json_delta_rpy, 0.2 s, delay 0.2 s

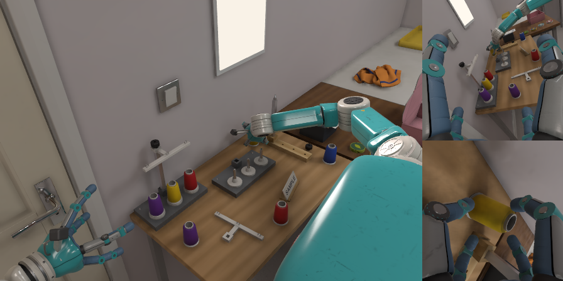R 581 -501 60, 48 -56 -68, -22 -82 53, 63, tips 0 -38 123, 37 0 123, 0 38 123, -38 0 123. L 462 245 325, 5 -99 -11, -94 -9 33, 126, tips 0 73 123, 73 0 123, 0 -73 123, -73 0 123. Base. Camera 5 450 821, 53 -62 -58, -79 -61 -5

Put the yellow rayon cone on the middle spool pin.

{"right": {"position": {"x": 3.6, "y": -3.7, "z": -4.5}, "grip": 0.51}}
